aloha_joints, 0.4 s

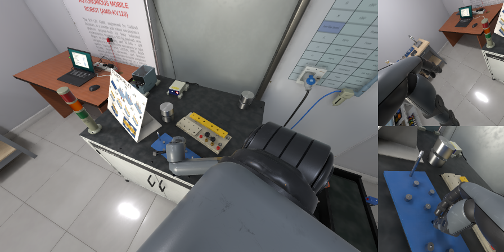R joints -11 40 -37 111 -16 -80 99, 417 -298 59, 2 -1 -100, 63 -77 2, 5, tips 17 36 123, 24 57 125, 6 57 124, -14 42 56. L joints -1 93 49 120 98 -98 32, 429 392 634, 0 0 -100, -100 0 0, 96, tips 17 13 122, 29 -106 123, 6 -107 125, -18 -107 121. Torso joints 886. Base. Head -47 51. Camera 102 -56 755, 43 -46 -78, -73 -68 0
[-0.012, 1.625, 0.847, 2.088, 1.704, -1.712, 0.561, 1.00, 0.017, 0.013, 0.122, 0.029, -0.106, 0.123, 0.006, -0.107, 0.125, -0.018, -0.107, 0.121, -0.190, 0.690, -0.652, 1.934, -0.271, -1.392, 1.724, 0.05, 0.017, 0.036, 0.123, 0.024, 0.057, 0.125, 0.006, 0.057, 0.124, -0.014, 0.042, 0.056, 0.886, 0.000, 0.000, 0.000, -0.820, 0.891]

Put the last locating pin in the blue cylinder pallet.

[-0.012, 1.625, 0.847, 2.088, 1.704, -1.711, 0.561, 1.00, 0.017, 0.013, 0.122, 0.029, -0.106, 0.123, 0.006, -0.107, 0.125, -0.018, -0.107, 0.121, -0.188, 0.685, -0.656, 1.919, -0.274, -1.382, 1.727, 0.00, 0.018, 0.047, 0.119, 0.023, 0.050, 0.122, 0.006, 0.050, 0.121, -0.013, 0.042, 0.056, 0.886, 0.000, 0.000, 0.000, -0.821, 0.889]
